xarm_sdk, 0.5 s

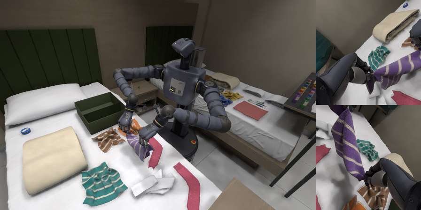R 569 -83 717, 0 0 -100, 97 26 0, 0, tips 15 42 125, 22 52 126, 5 49 126, -12 47 122, -28 49 109. L 636 121 811, 9 -4 -99, -91 41 -10, 0, tips 14 -37 125, 22 -50 126, 3 -48 126, -12 -47 121, -28 -49 109. Base. Camera 1055 478 1437, -68 -47 -56, -60 79 7
right.set_servo_cartesian([569.2, -83.4, 717.4, 179.8, -0.2, 105.1])
right.set_gripper_position(0)
right.move_thumb(15.2, 42.1, 125.2)
right.move_index(22.1, 51.8, 126.1)
right.move_middle(5.0, 49.3, 126.3)
right.move_ring(-12.0, 46.6, 121.7)
right.move_little(-27.8, 48.8, 109.1)
left.set_servo_cartesian([636.2, 121.2, 811.4, -174.2, 0.4, -114.4])
left.set_gripper_position(0)
left.move_thumb(14.2, -37.2, 125.2)
left.move_index(21.6, -50.4, 125.7)
left.move_middle(2.7, -48.3, 126.2)
left.move_ring(-12.2, -47.2, 121.3)
left.move_little(-28.1, -49.3, 109.3)
base.move(0.0, 0.0, 0.0)

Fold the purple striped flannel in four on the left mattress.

right.set_servo_cartesian([557.9, -110.5, 760.3, 179.9, -0.1, 102.0])
right.move_thumb(20.7, 85.0, 100.2)
right.move_index(18.3, 27.6, 114.2)
right.move_middle(5.2, 36.2, 118.6)
right.move_ring(-12.5, 47.5, 121.6)
right.move_little(-27.7, 49.6, 109.1)
left.set_servo_cartesian([630.4, 119.8, 812.3, -174.6, 0.1, -114.5])
left.move_thumb(21.0, -81.5, 99.9)
left.move_index(18.5, -25.4, 112.7)
left.move_middle(5.3, -35.2, 118.8)
left.move_ring(-12.2, -47.1, 121.3)
left.move_little(-28.0, -49.3, 109.3)
base.move(0.1, 0.0, 0.0)
